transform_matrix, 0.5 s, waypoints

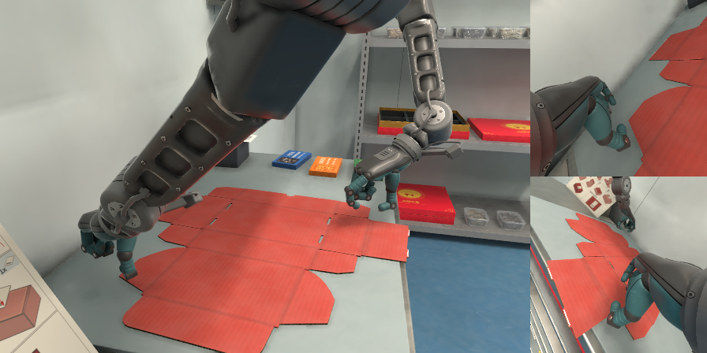R -76 -83 890, 17 11 -98, 84 50 21, 28, tips 17 17 107, 16 76 108, 6 44 75, -10 40 67. L 316 207 888, 18 -9 -98, -84 49 -20, 28, tips 17 -17 106, 16 -76 107, 6 -44 75, -10 -40 66. Base. Camera -61 703 1254, 23 -91 -35, -97 -24 0
right matrix: -0.509 0.843 0.174 -0.076 0.861 0.496 0.115 -0.083 0.010 0.208 -0.978 0.890; gripper: 0.028; thumb: 0.017 0.017 0.107; index: 0.016 0.076 0.108; middle: 0.006 0.044 0.075; ring: -0.010 0.040 0.067
left matrix: -0.503 -0.845 0.183 0.316 -0.864 0.495 -0.094 0.207 -0.011 -0.205 -0.979 0.888; gripper: 0.028; thumb: 0.017 -0.017 0.106; index: 0.016 -0.076 0.107; middle: 0.006 -0.044 0.075; ring: -0.010 -0.040 0.066
base: 0.000 0.000 0.000

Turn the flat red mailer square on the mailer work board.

right matrix: -0.467 0.866 0.182 0.045 0.884 0.455 0.105 -0.103 0.008 0.209 -0.978 0.896; thumb: 0.016 0.017 0.107; middle: 0.006 0.044 0.074; ring: -0.010 0.040 0.066
left matrix: -0.466 -0.865 0.186 0.209 -0.885 0.458 -0.087 0.160 -0.010 -0.205 -0.979 0.894; thumb: 0.016 -0.017 0.106; index: 0.016 -0.077 0.107; ring: -0.010 -0.040 0.065
